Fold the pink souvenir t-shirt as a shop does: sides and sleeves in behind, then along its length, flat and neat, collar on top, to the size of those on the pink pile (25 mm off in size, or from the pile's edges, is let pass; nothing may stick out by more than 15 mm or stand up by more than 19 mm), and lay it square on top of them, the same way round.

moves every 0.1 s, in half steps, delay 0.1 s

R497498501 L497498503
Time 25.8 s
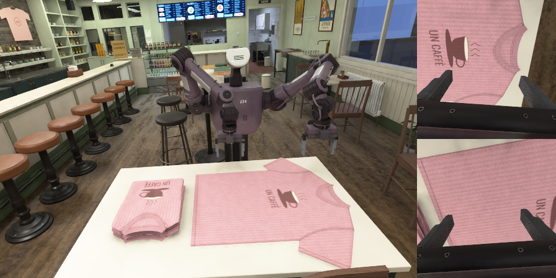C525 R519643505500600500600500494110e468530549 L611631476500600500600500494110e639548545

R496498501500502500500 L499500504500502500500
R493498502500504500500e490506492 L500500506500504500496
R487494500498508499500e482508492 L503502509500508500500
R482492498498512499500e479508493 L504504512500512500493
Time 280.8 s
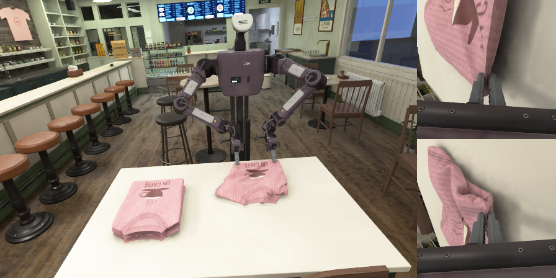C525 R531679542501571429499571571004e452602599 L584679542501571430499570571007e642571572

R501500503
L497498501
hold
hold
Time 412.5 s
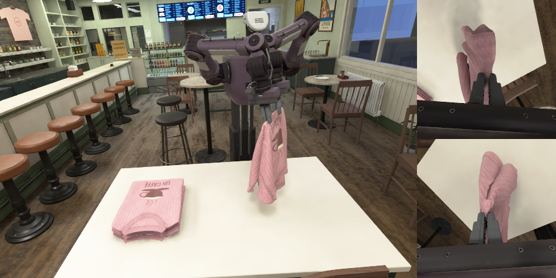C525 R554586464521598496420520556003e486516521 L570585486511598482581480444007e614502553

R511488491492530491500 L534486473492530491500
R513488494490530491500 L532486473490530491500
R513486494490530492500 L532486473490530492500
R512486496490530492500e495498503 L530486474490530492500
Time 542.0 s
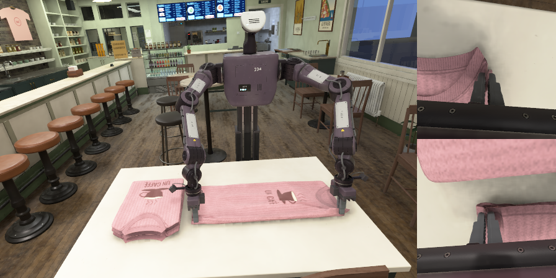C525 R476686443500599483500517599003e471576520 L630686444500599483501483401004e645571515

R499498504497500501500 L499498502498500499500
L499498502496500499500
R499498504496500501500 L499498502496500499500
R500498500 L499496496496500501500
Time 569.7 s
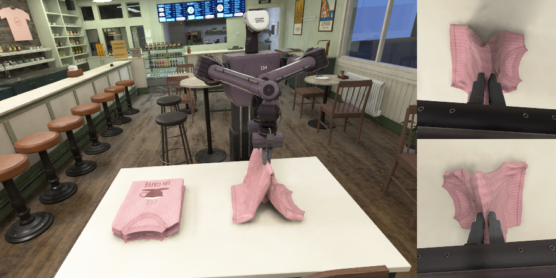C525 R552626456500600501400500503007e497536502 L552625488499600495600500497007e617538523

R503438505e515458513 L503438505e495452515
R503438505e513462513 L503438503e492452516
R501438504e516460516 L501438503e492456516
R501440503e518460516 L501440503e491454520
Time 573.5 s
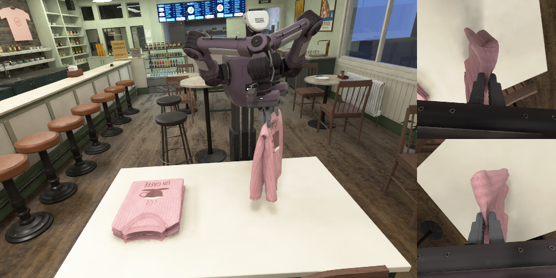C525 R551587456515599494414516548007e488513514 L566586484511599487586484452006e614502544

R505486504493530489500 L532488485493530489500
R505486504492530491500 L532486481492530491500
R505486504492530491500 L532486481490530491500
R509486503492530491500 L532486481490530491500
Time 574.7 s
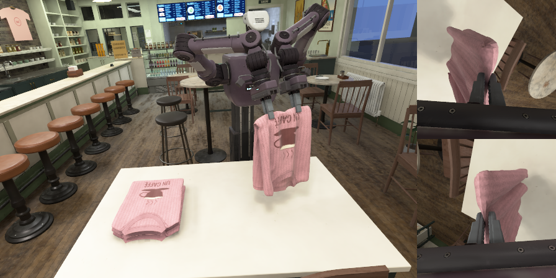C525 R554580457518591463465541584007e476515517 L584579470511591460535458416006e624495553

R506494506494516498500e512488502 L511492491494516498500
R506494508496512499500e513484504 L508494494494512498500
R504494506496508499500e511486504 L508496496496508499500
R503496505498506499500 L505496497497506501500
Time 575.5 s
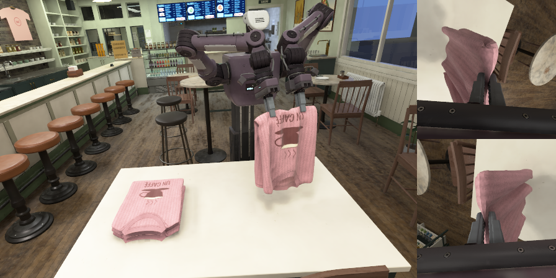C525 R556578458514589457476545586007e478512518 L586578466507589454524454414006e629495554

hold
hold
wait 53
B500498499
B499493497
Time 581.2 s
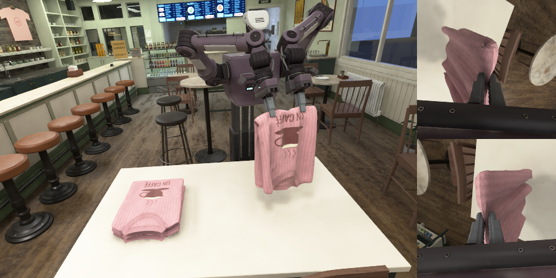C525 R555578458514589457476545586007e478512518 L586578467507589454524454414006e629495554

B497486495
B496479493
B494472491
R489498503 B493466489
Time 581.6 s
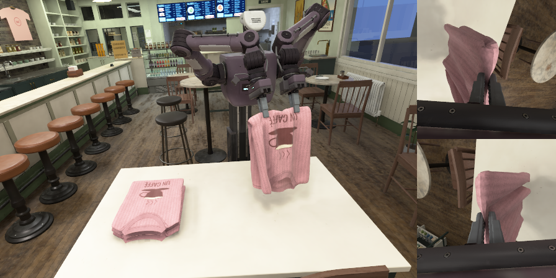C525 R547578458513589457478545586007e472512519 L578578466506589454523454414006e623495553

B492460487
B491455486
B490451484
B489448483
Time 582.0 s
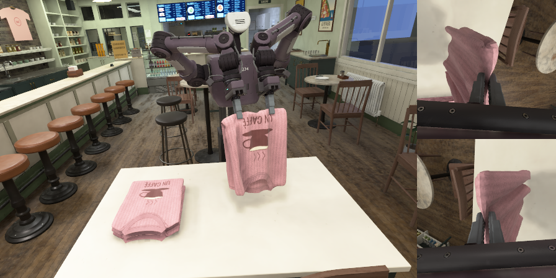C525 R522578459511589456481545587007e451512523 L553578465504589454519454413006e604495551

B488445482
B488442481
B488440480
B487439480
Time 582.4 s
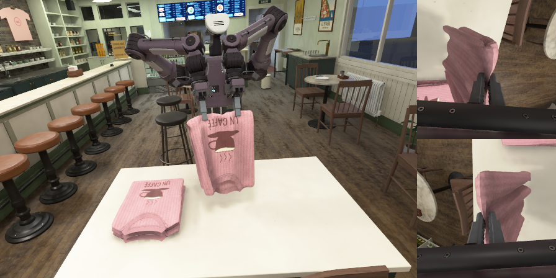C525 R488578462509589456486545588007e422512529 L520578466501589454514454412006e576495549

B487439480
B487440480
B488443481
B488445482
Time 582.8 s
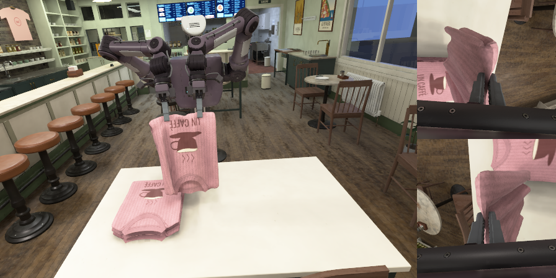C525 R451579466506589455492545589007e390512538 L483578469499589454508454411006e545495548

B489448483
B490451484
B491456485
B492461487
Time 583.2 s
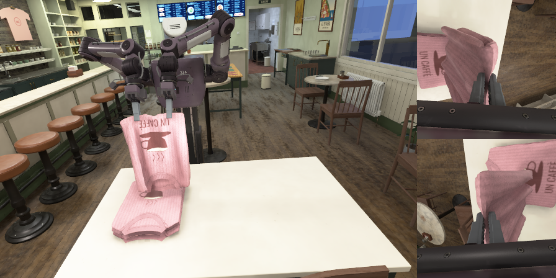C525 R422578472504589455496545589007e363512547 L454578474496589454504454411006e518495549

B494467489
B495473491
B496480493
B497486496
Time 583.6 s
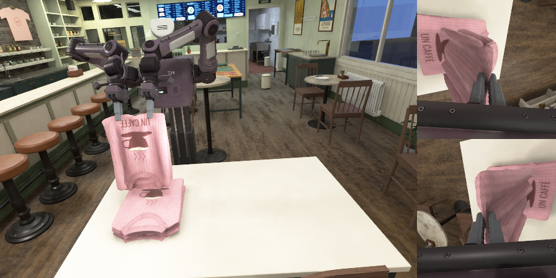C525 R403579477503589455499545589007e346511554 L435578477495589454501454411006e501495550

B499493498
hold
hold
hold
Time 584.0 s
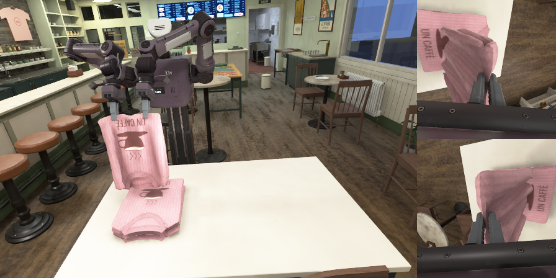C525 R400578477502589455500545589007e342511555 L432578477495589454500454411006e497495551

hold
hold
R499498504 L499498504
hold
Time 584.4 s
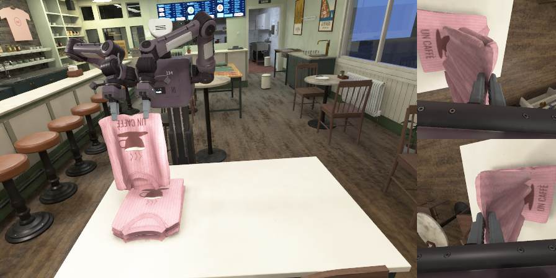C525 R400579477502589455500545589007e342512556 L432578477495589454500454411006e497495551

hold
hold
hold
hold
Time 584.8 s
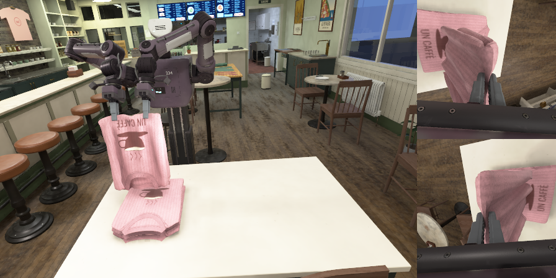C525 R400579477502589455500545589007e342512556 L433578477495589454500454411006e497495551

hold
hold
hold
hold
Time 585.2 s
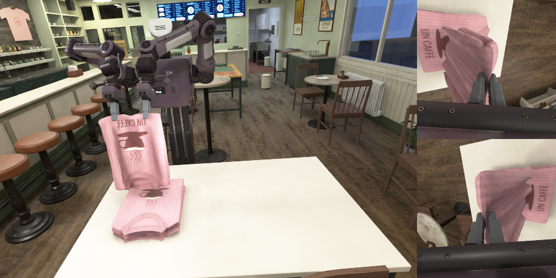C525 R400579477502589455500545589007e342512556 L432578477495589454500454411006e497495551

hold
hold
hold
hold
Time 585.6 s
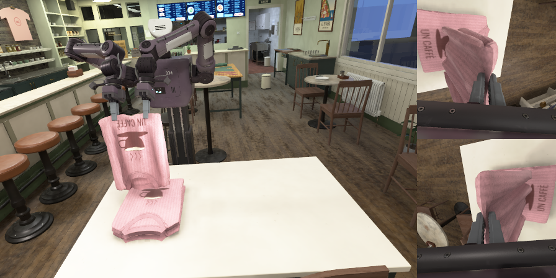C525 R400579477502589455500545589007e342512556 L433578477495589454500454411006e497495551

hold
hold
hold
hold
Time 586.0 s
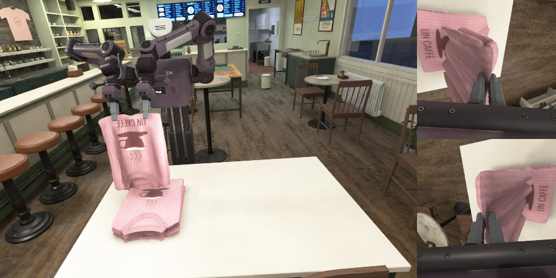C525 R400579477502589455500545589007e342512556 L432578477495589454500454411006e497495551

hold
hold
hold
hold
hold
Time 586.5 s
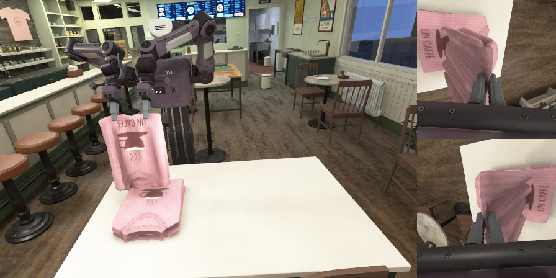C525 R400579477502589455500545589007e342512556 L432578477495589454500454411006e497495551

hold
R503498497 L505498497
R506496487497502501500 L508498488
R510498476 L510500476
R514498465498500499500 L514500465498502499500e497518478
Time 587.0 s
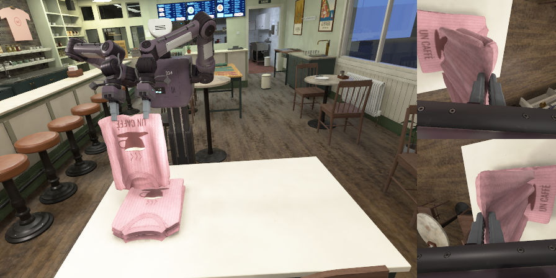C525 R401578475502589454500546589007e343512555 L433578475495589454501454411006e497495550

R516500453496500499500 L518500453496500499500e501524471
R517500442494500500500 L519498443494500500500e498526468
R518498432494500500500 L520498433494500500500e497532463
R519498424494500500500 L521500425494500500500e492538461
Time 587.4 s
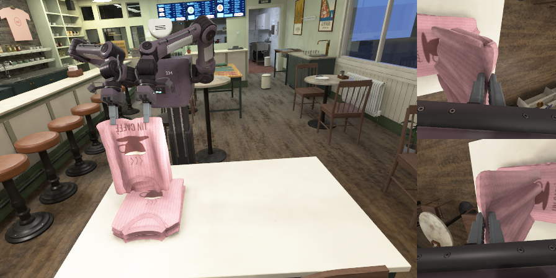C525 R404579463502588452500548588007e349512550 L436578463495587452500452412006e497499545

R516500421492500499500 L519500422492498499500e488544460
R513500422492498499500 L515500423492498499500e483544461
R509500423492500499500 L511500423492500499500e479546461
R505500422489500501500 L507500422489500501500e473550462
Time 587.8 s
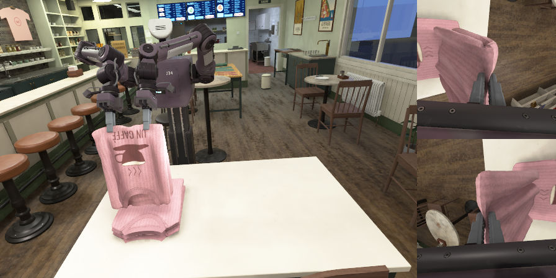C525 R407579445502585448499552585007e360515543 L440579445496585448501448415006e496507537

R502504417489500501500 L504504417489500501500e464560461
R502506412487500500500 L504506411487500500500e451564463
R499512413487500500500 L503512415487500500500e446568467
R499516422488500498500 L500516422487502500500e440574470
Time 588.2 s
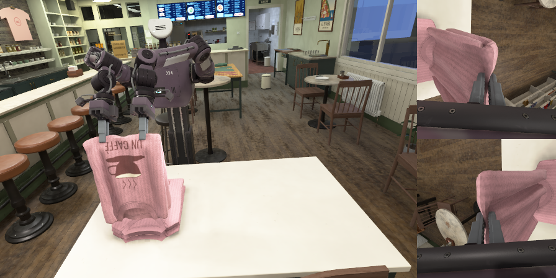C525 R408581425502581442499558581007e372522536 L441581426496581442501441419006e489519530

R500518443490500499500 L500520443489502501500e449570477
R501522466492500499500 L501524466492500499500
R499530483494500500500 L501528484494500500500
R497534495494502500500 L500532494
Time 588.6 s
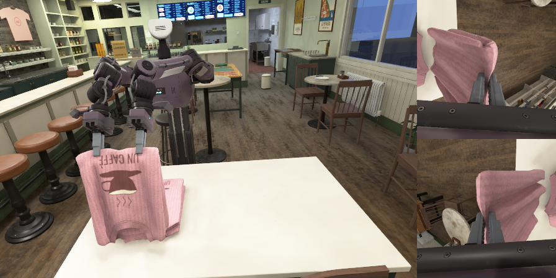C525 R408586413503578437499563578007e384532531 L441587413496578437500437422006e480531526

R497530501 L502530501
R499522504 L501522503498500499500
R499510504 L503510503
hold
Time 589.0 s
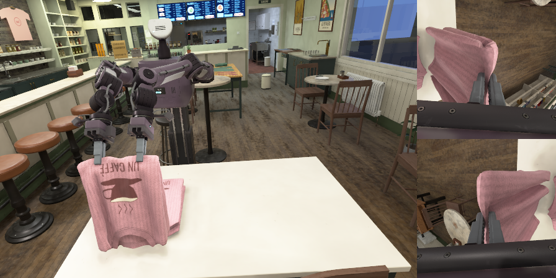C525 R408592411502577436500564577007e384537530 L441592412495577436500436423006e479535524

hold
hold
hold
L502500507
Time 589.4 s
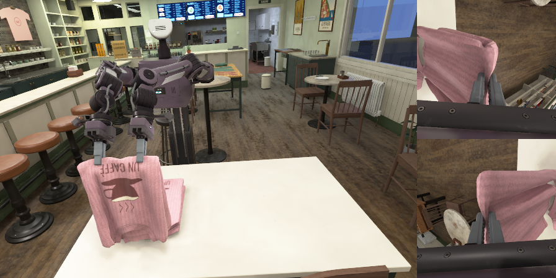C525 R408592411502577436500564577007e384537530 L441592412495577436500436423006e479535524

R497500509 L503502509
R496500511
R496498511 L503498509
hold
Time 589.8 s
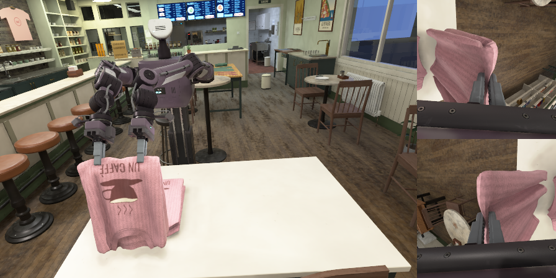C525 R407592412502577436500564577007e383536530 L441593412495577436500436423006e480535524

R499498508
hold
hold
hold
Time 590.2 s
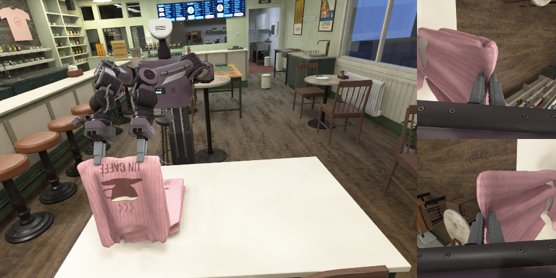C525 R407592412502577436500564577007e383536530 L441593412495577436500436423006e480535524

hold
hold
hold
hold
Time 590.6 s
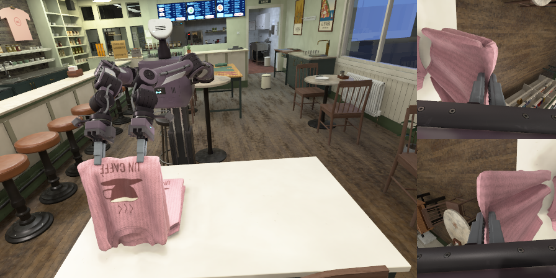C525 R408593412502577436500564577007e383536530 L441593412495577436500436423006e480535524

hold
hold
hold
hold
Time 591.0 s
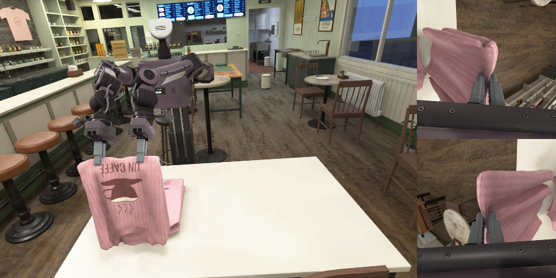C525 R408592412502577436500564577007e383536530 L441593412495577436500436423006e480535524

hold
hold
hold
hold
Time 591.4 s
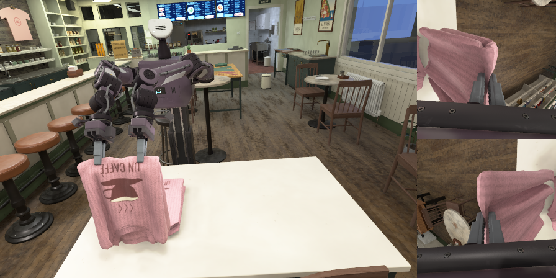C525 R408592412502577436500564577007e383536530 L441593412495577436500436423006e480535524

hold
hold
hold
hold
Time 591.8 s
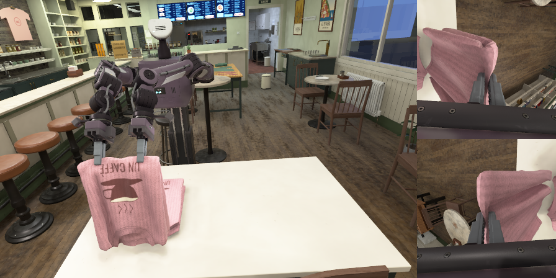C525 R408592412502577436500564577007e383536530 L441593412495577436500436423006e480535524

hold
hold
hold
hold
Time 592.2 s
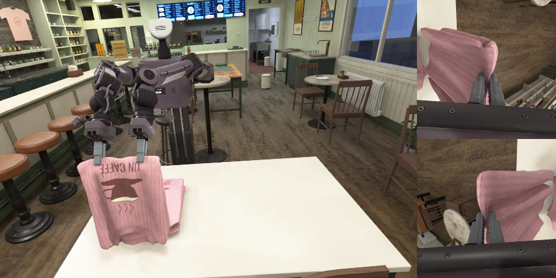C525 R408592412502577436500564577007e383536530 L441593412495577436500436423006e480535524

hold
hold
hold
hold
R502502513 L504502512
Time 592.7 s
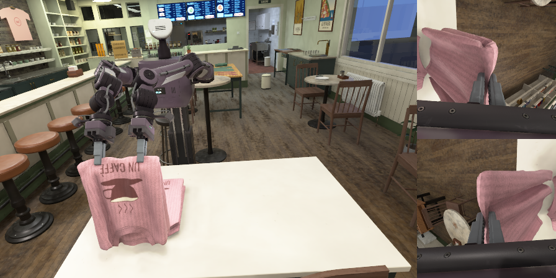C525 R408592412502577436500564577007e383536530 L441593412495577436500436423006e480535524

R504504520500498500500 L506504521
R502508532502498501500 L506506532
R499510542 L503510541502500501500
R497518554502500501500 L501516553
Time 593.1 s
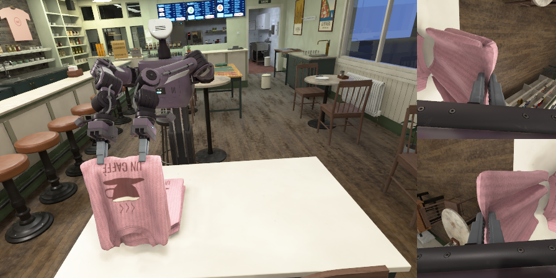C525 R408594416503577436499564577007e379534531 L442594416495577436500436423006e485532524

R497524560502500501500e457484509 L500524559502500501500
R498532563503500499500 L499530561502500501500
R500534563503500499500 L500536563504500499500
R501538561 L501540561
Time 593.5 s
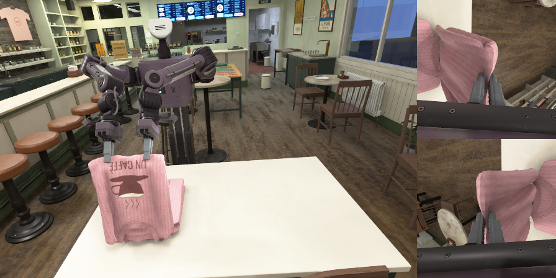C525 R408600428503578437499563578007e367529533 L442600429495578437501437422006e495529525

R500540559502500501500 L500540559
R498542558 L500542559
R500544559 L500544557e515510499
R500544557 L500546557e511508499
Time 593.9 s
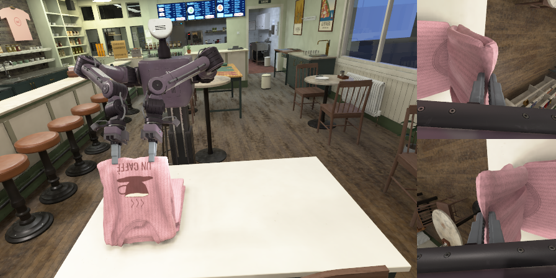C525 R408609441502579438499562579007e358530536 L441610441495579438501438421006e502530525

R499546554498500499500 L501544555497500501500e509512497
R500548552 L499546554
R500548552496500499500e487514500 L501548553496500499500
R500546552496500501500 L502548551496500499500
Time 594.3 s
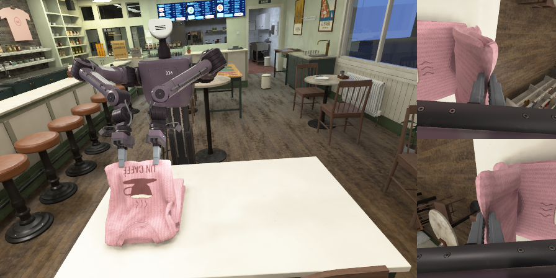C525 R407620452503578437499563578007e352533537 L441620453495578437501437422006e506532525

R500548552496500501500 L500548552496500501500
R500548552496500501500 L500548552496500501500
R500548552496500501500e484534499 L500548552494500498500
R501548553496500499500e479546499 L500548551494500500500
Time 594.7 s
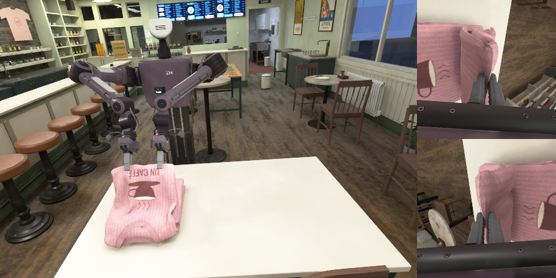C525 R407631463502575434498566575007e349536538 L441631464495575434501434425006e506536524

R500548552494500498500 L500548552496500501500e485522493
R500546551494500500500e490536499 L500546552496500501500
R500546552496500501500e483550501 L500546552494500500500
R499548554496500501500 L501548553
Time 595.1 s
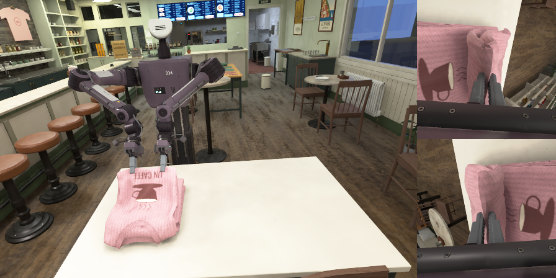C525 R407642474503573432499568573007e345544538 L441642475495573431501431427006e504541522

R500546552494500500500 L500546552496500499500
R501546553e490544505 L500546552494500498500
R501546555496500499500e487546508 L501546555
R499544554496500499500e484546511 L500544557496500501500
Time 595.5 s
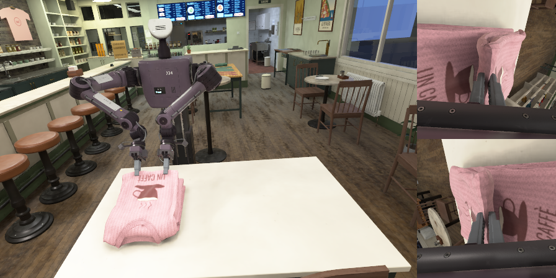C525 R407653486503571430499571571007e341554539 L441653486496570429501429430006e499550521

R499542554 L500544557
R501540555498500499500 L501542555
R501538553 L501538553
R503530547 L501530547
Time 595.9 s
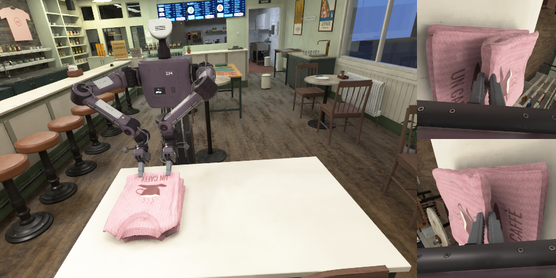C525 R406662497503569428499572569007e340561540 L441662498495569428501428431006e495560520

R502522539 L500522538e486528504
R501516528 L499516527
R501510517 L500510519
R501504509
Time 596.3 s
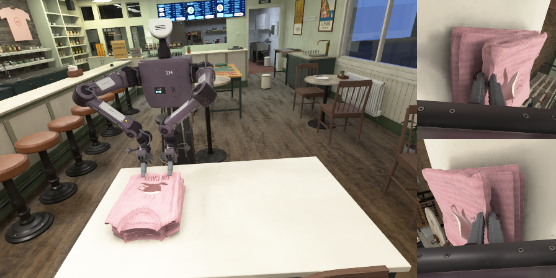C525 R407667505503569428499572569007e344563538 L441667505495569428501428431006e493568521

R501500504
L501498503
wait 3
R502498501 L501498503
R503498497 L500496500
R503498497
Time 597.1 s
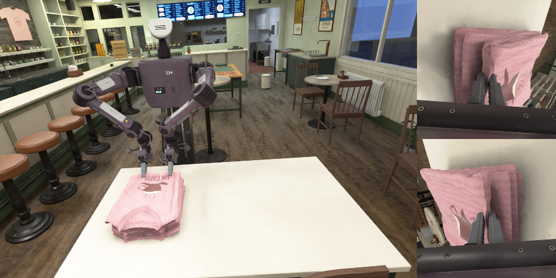C525 R407667505503569428499572569007e344563537 L441668505495569428501428431006e493569522

L502498501
hold
L501498503
hold
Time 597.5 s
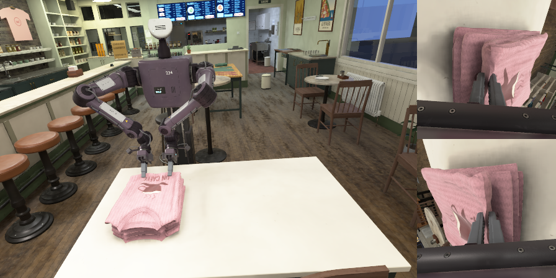C525 R407667504503570428499572570007e344563538 L441667505495569428501428431006e493569521

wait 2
R504500506501504504500 L501498504500502500500
R506500508503508509500 L502498507504502499500
R504502508505512510500 L502498507506502500500
R500502506506514513500 L501500509508502503500
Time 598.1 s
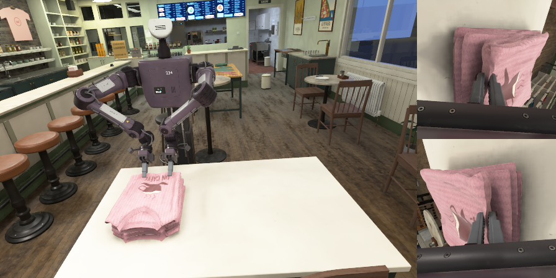C525 R408667505499570429499571570007e342569540 L441667505495570429500429430006e493568521

R500502506506512513500 L501502509506502502500
R498500506505508510500 L501502504504502501500
R499498502 L501500504504500501500
hold
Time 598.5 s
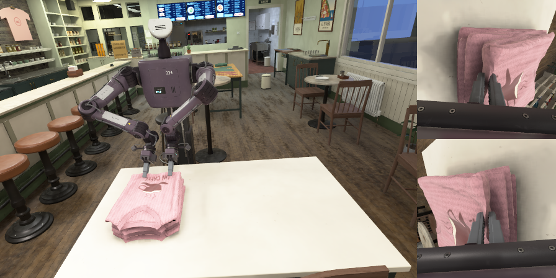C525 R407668506487573433499567574007e339587549 L441668506493573432500432427006e494565521

hold
hold
R501498503500502500500
L499496502
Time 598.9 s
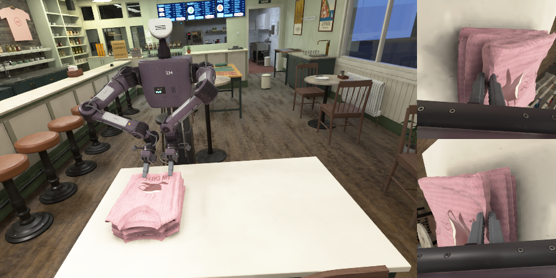C525 R407668506486573433499567574007e339587549 L441668506493574433501433426006e494565521

R501490496501500498500 L501490496501500498500
R502480488501498496500 L502482488
R499466477499496496500e491480497 L501466477499500497500
R499454464499496496500e489478496 L501452465e509460497
